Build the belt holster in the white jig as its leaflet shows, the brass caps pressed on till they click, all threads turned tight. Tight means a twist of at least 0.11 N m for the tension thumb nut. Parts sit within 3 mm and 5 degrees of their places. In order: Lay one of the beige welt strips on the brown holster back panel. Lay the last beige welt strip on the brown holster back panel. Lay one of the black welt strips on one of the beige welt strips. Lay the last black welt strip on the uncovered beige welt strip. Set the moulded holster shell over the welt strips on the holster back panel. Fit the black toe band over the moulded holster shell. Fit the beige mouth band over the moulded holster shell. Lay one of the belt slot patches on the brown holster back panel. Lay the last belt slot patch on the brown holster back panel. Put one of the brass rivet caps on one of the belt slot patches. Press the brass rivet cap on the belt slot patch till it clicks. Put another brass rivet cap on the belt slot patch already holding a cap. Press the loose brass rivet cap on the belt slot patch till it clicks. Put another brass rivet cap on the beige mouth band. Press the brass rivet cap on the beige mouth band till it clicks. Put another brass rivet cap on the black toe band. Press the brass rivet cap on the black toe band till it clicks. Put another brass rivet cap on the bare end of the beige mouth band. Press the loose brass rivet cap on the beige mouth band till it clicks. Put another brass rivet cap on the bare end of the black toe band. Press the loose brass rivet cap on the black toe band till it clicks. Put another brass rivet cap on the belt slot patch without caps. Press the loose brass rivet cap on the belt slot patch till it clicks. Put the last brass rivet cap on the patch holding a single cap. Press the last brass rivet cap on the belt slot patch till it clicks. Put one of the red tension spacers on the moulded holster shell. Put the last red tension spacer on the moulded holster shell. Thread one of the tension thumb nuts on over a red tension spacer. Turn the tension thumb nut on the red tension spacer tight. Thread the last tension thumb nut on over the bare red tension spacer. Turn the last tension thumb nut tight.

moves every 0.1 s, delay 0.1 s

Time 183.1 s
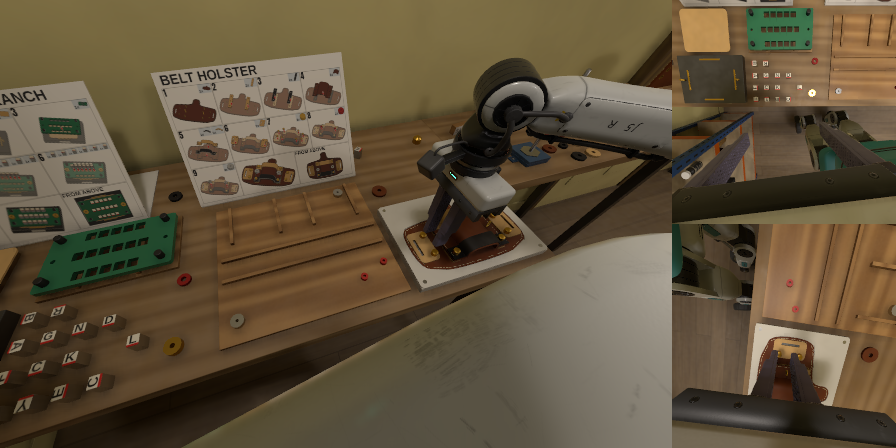C552 R548603320501600500468500595023e620541302 L409546249500600500590500544128e379512189 E475552

R455516492
R474521495
R491520498
R499514499
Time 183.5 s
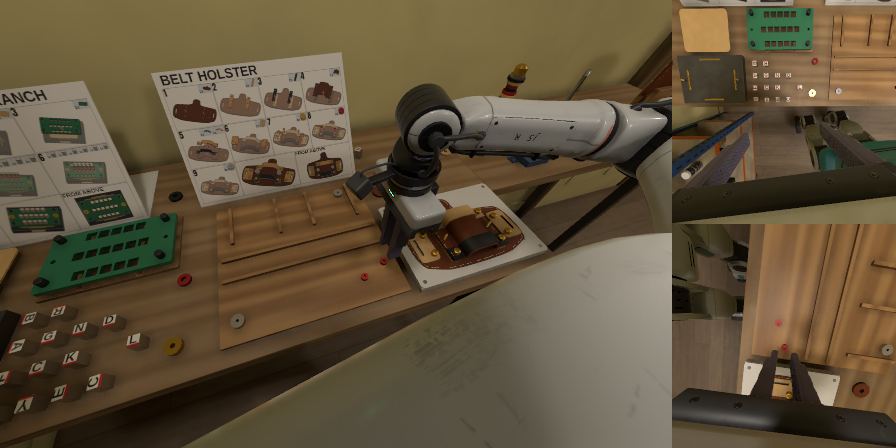C552 R529609317501600500468500595023e604547317 L409546249500600500590500544128e380512189 E475552

R500507500
hold
hold
hold
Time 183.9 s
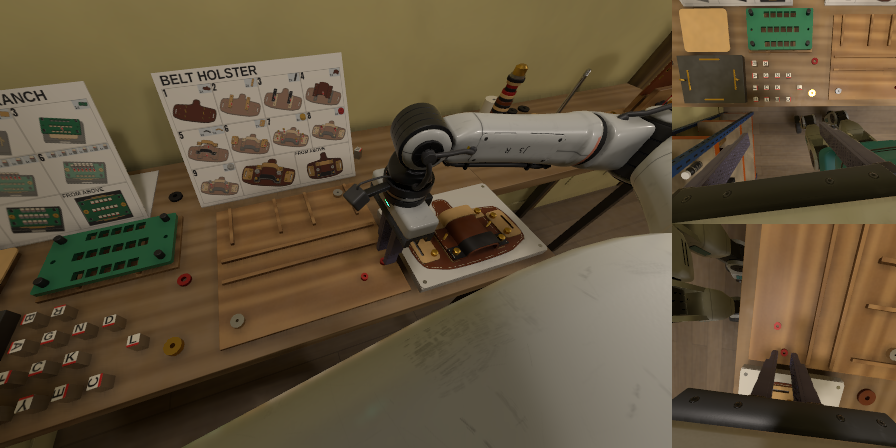C552 R529613317500600500468500595023e604549316 L409546249500600500590500544128e380512189 E475552

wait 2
R500502500500500500503
R500505500
R500510500
R500513500
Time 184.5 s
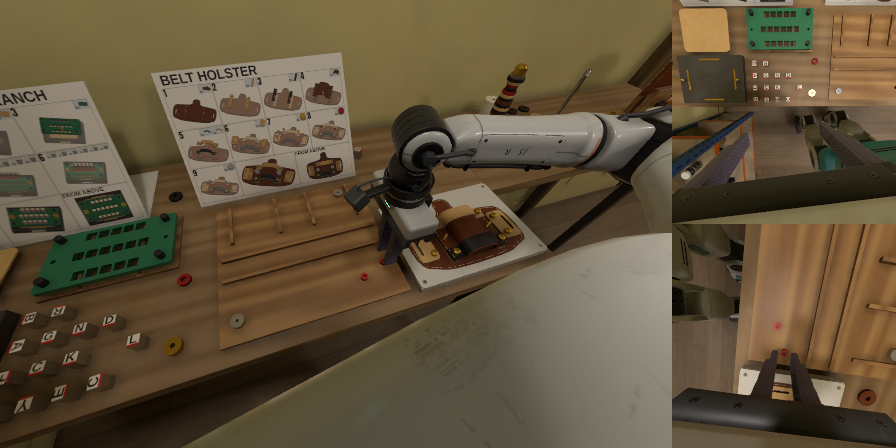C552 R529614317500600500468500595023e604549316 L409546249500600500590500544128e379512189 E475552

R500514500
R500512500
R500507501
R500503500
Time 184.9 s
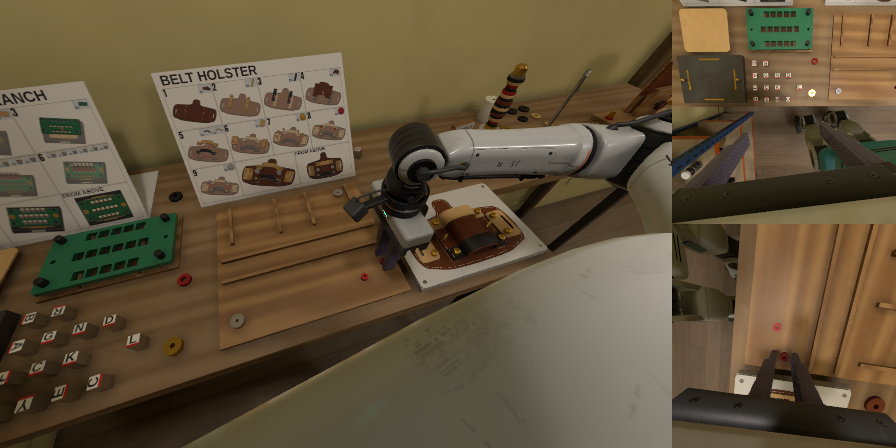C552 R529620317500600500468500595026e604551316 L409546249500600500590500544128e379512189 E475552

hold
R500501500
hold
hold
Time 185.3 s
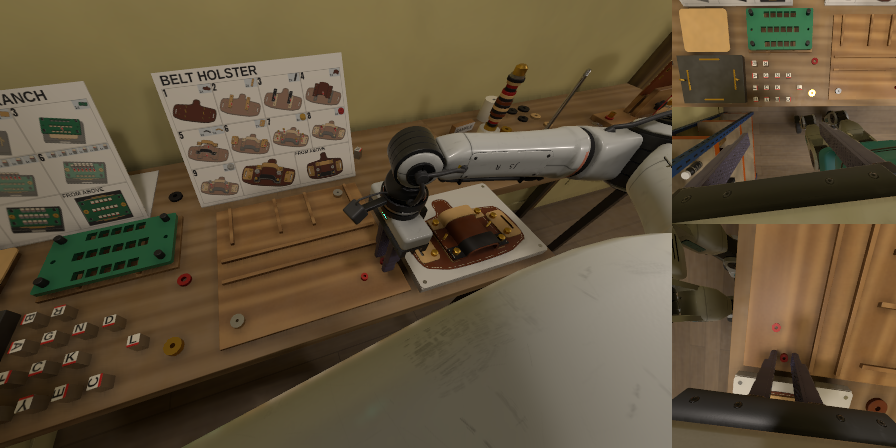C552 R529621317500600500468500595026e604552316 L409546249500600500590500544128e379512189 E475552

R500500500500500500474
hold
hold
hold
hold
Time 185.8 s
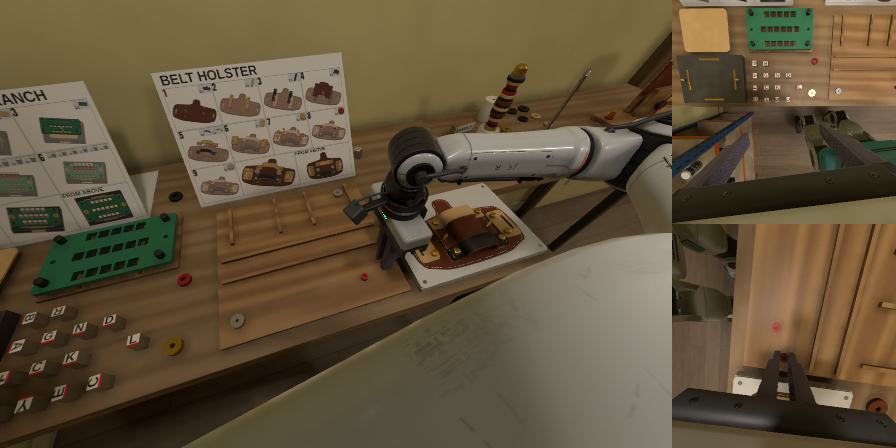C552 R529621317500600500468500595014e604552316 L409546249500600500590500544128e379512189 E475552

hold
R500499500
R500495500
R500489500
R500480500
R502472501
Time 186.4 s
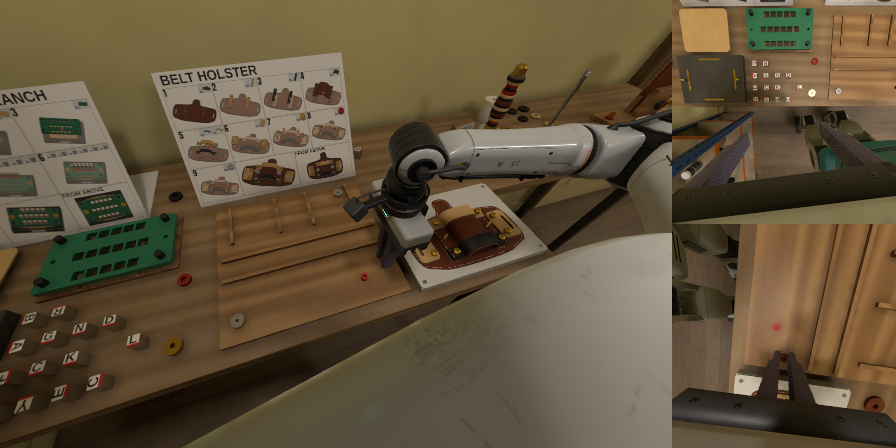C552 R529619317500600500468500595014e604551316 L409546249500600500590500544128e379512189 E475552

R512467504
R525468508
R542480514
R554494518
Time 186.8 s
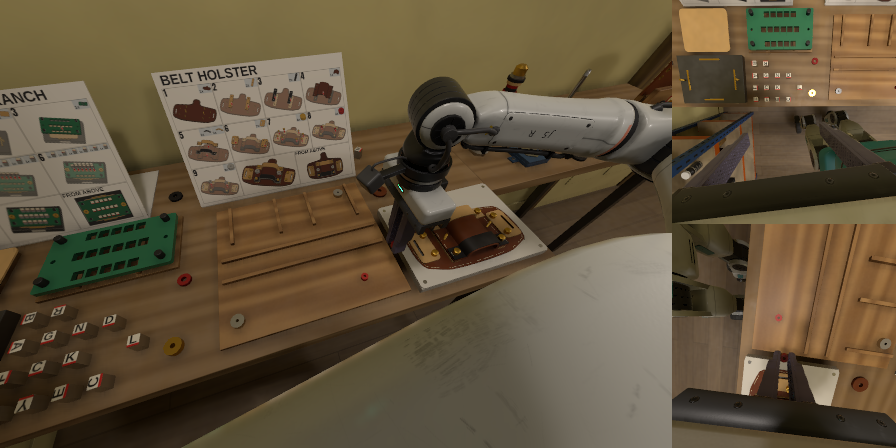C552 R534605319500600500468500595014e609545313 L409546249500600500590500544128e380512189 E475552

R557501519
R552503518
R536509512
R519514506
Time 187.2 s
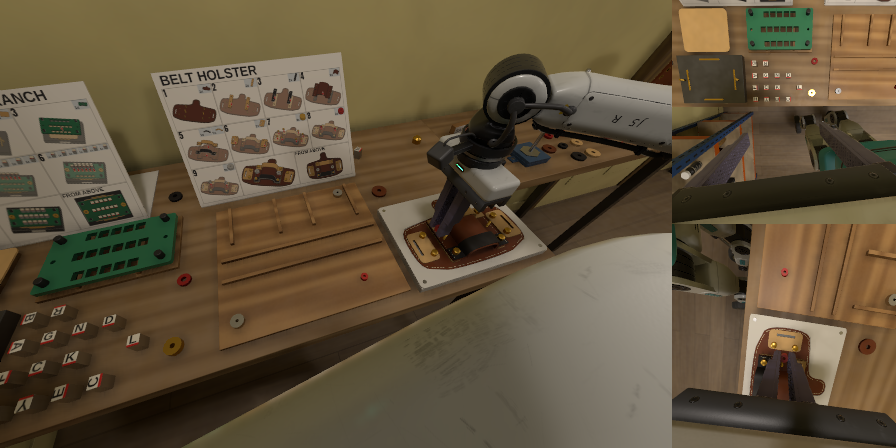C552 R557604327499600500468500595014e626539295 L409546249500600500590500544128e379512189 E475552

R507512503
R501506501
R499502500
hold
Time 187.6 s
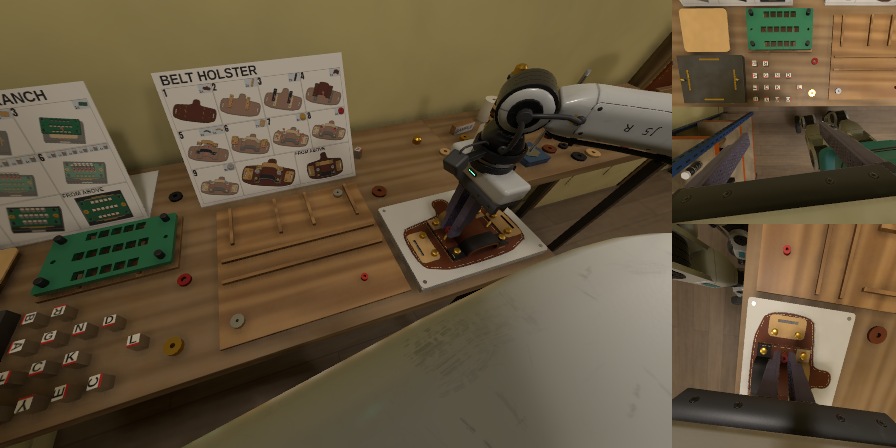C552 R563609329500600500468500595014e628538291 L409546249500600500590500544128e379512189 E475552

hold
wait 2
R500502500
R500504500
R500507500
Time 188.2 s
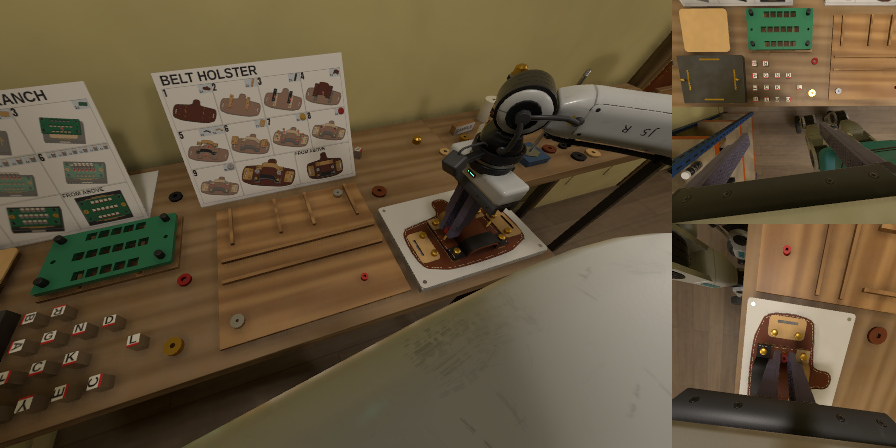C552 R562609329500600500468500595014e628538292 L409546249500600500590500544128e380512189 E475552

R500509500
R500510500
R500510500
R500507500
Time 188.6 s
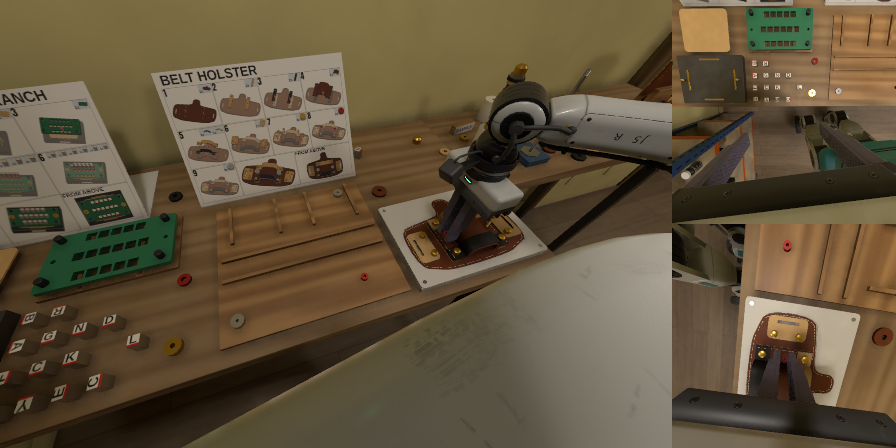C552 R562613329500600500468500595014e627538292 L409546249500600500590500544128e379512189 E475552

hold
R500501500
hold
hold
hold
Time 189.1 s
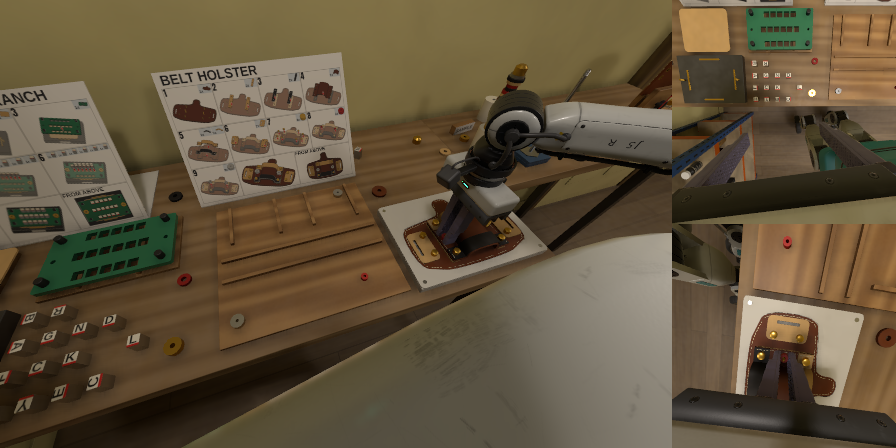C552 R562615329500600500468500595014e627539292 L409546249500600500590500544128e379512189 E475552

R500500500500500500511
hold
hold
hold
R500497500
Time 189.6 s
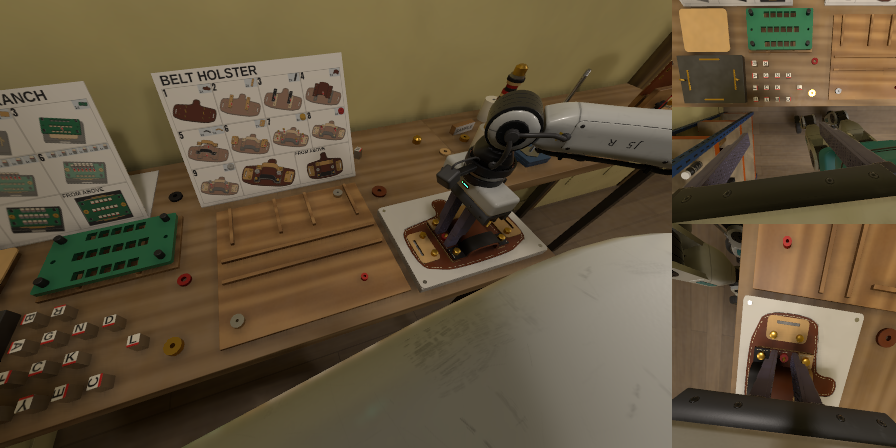C552 R562615329500600500468500595025e627539292 L409546249500600500590500544128e379512189 E475552

R500493500
R499486499
R497478498
R487476494
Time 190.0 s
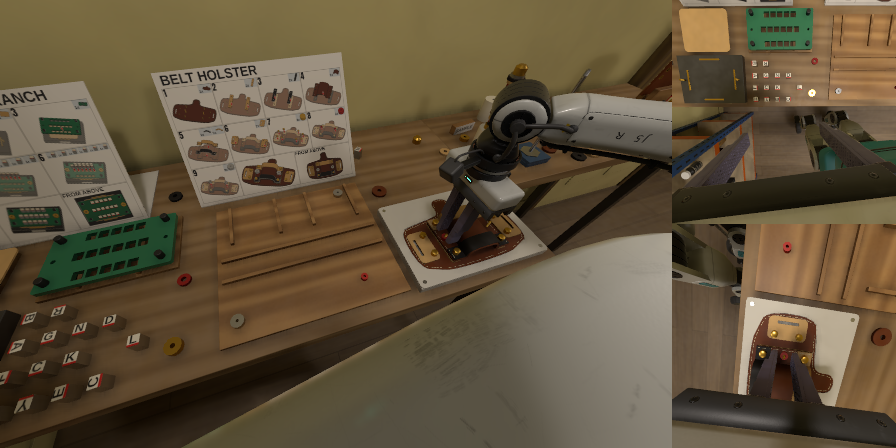C552 R562610328500600500468500595025e627538292 L409546249500600500590500544128e379512189 E475552

R470482487
R456491481e478509534
R448497476
R445499474
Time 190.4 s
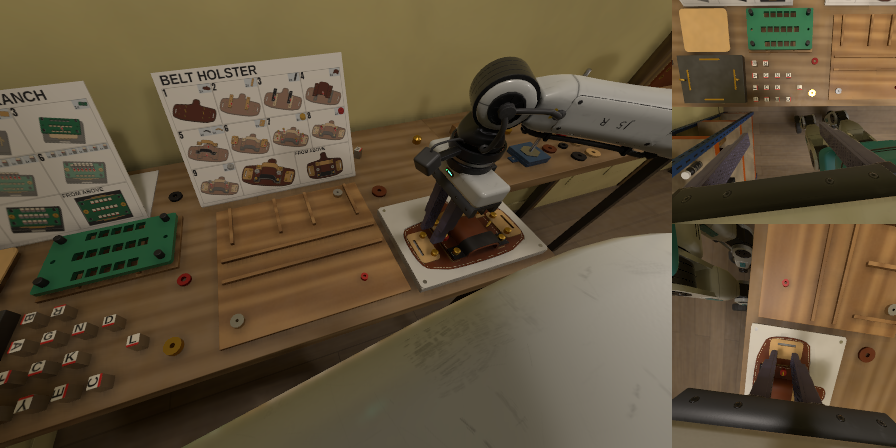C552 R548603322500600500468500595025e622540300 L409546249500600500590500544128e379512189 E475552

R443500474
R447505476
R454513479
R468519485e467512516
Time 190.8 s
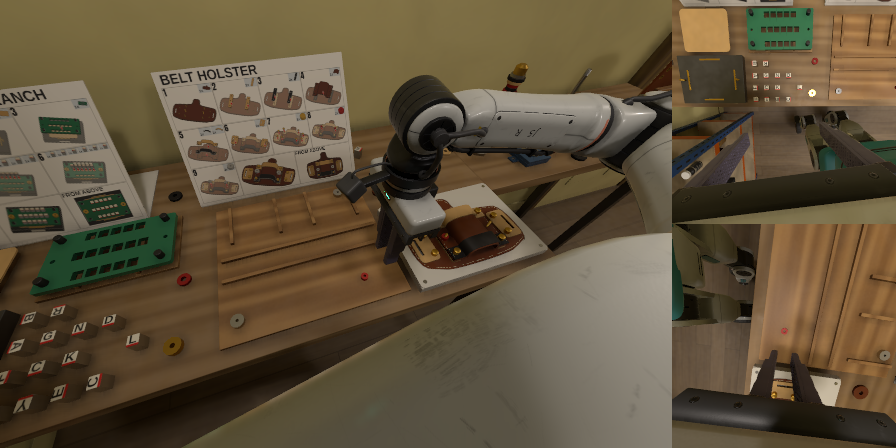C552 R524605311501600500468500595025e600546319 L409546249500600500590500544128e380512189 E475552

R485521493e487509505
R496517498e500505500
R500510499e503505498
Re503501499
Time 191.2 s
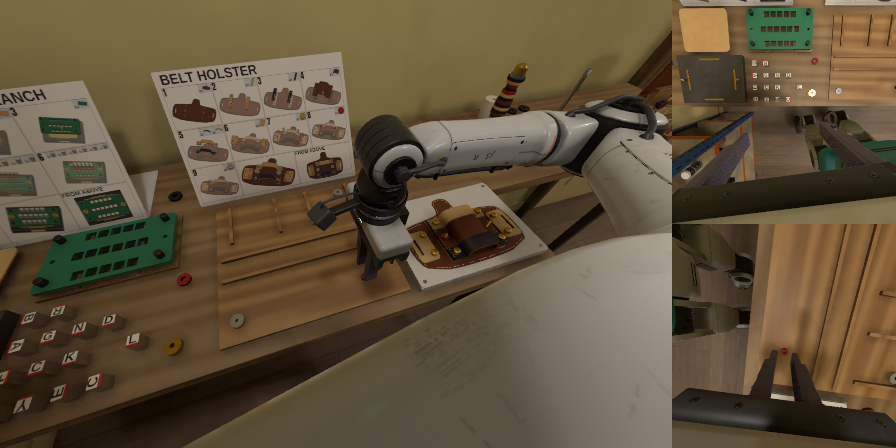C552 R518612308501600500468500595025e591550323 L409546249500600500590500544128e379512189 E475552

R501501500
hold
hold
hold
hold
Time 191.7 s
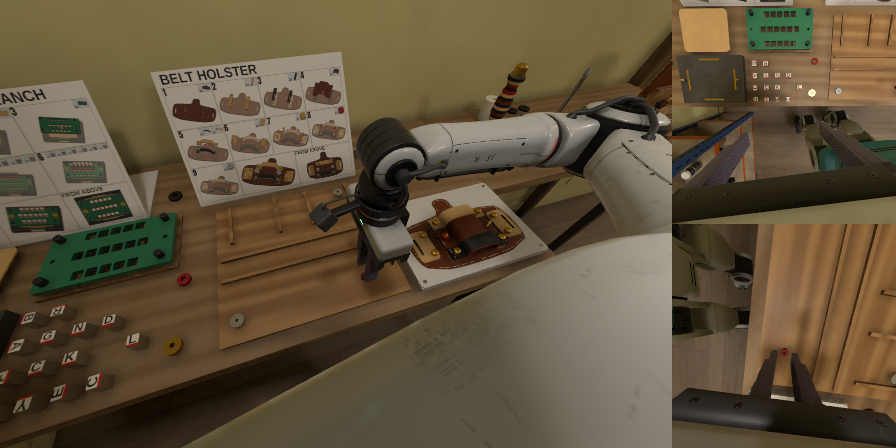C552 R518613308500600500468500595025e591551323 L409545249500600500590500544128e380512189 E475552

R500502500
R500505500
R500510500
R499513500
R499513500
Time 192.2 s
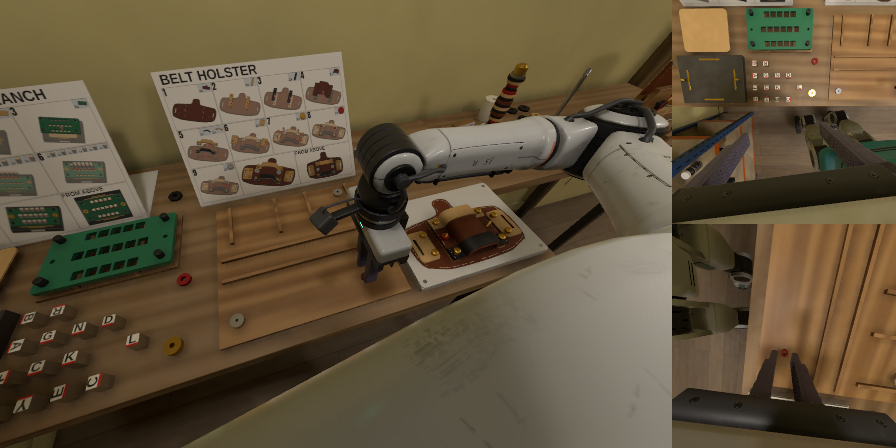C552 R518615308500600500468500595025e592552322 L409545249500600500590500544128e380512189 E475552

R500512500
R500508500
hold
R500501500
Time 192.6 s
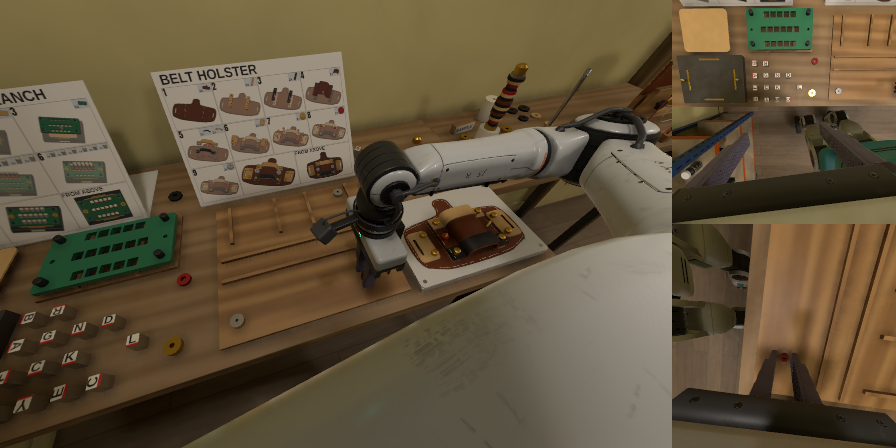C552 R518620308500600500468500595025e592554322 L409545249500600500590500544128e380512189 E475552

hold
hold
hold
R500500500500500500475
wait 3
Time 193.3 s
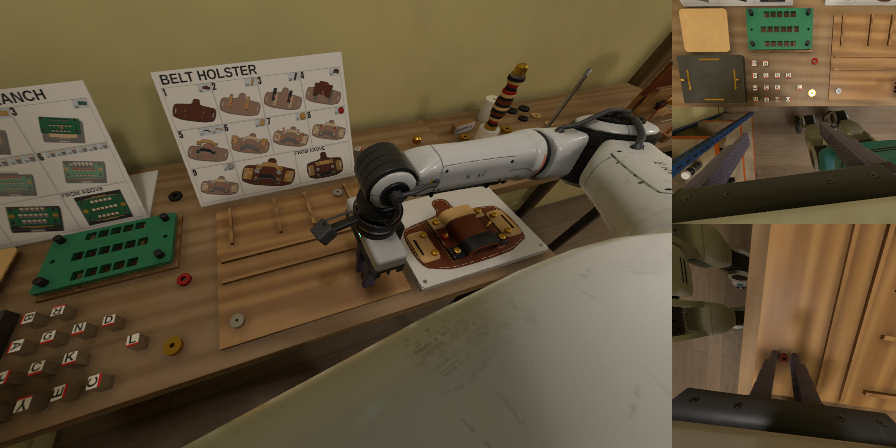C552 R518620308500600500468500595015e592554322 L409545249500600500590500544128e380512189 E475552

hold
hold
R500497500
R500493500
R500485500
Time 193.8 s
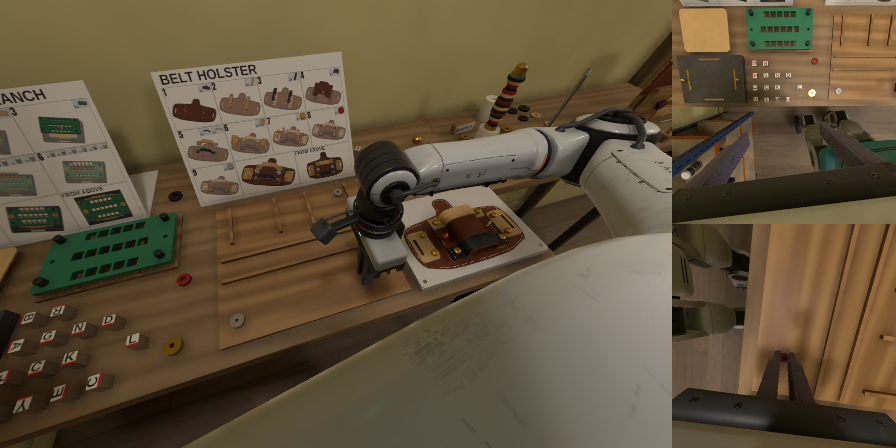C552 R518620308500600500468500595014e592554322 L409545249500600500590500544128e380512189 E475552

R500476500
R506469503
R517466507
R532473513
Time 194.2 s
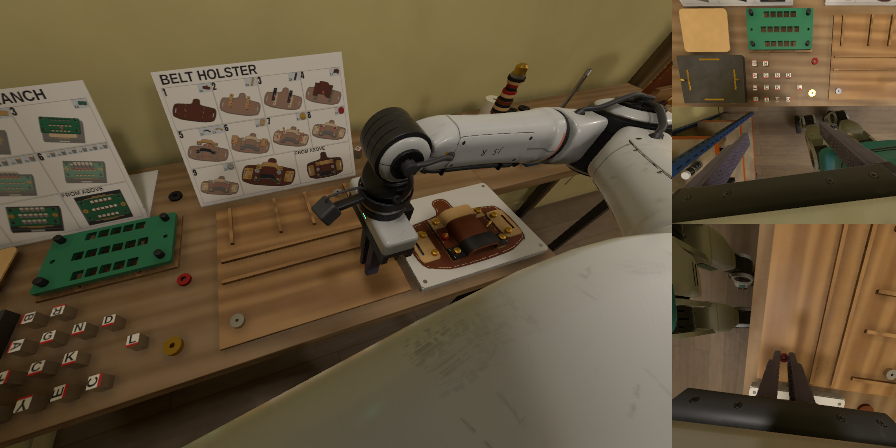C552 R520608309500600500468500595014e593550322 L409546249500600500590500544128e380512189 E475552

R547487519
R557497523
R560501524
R559501524
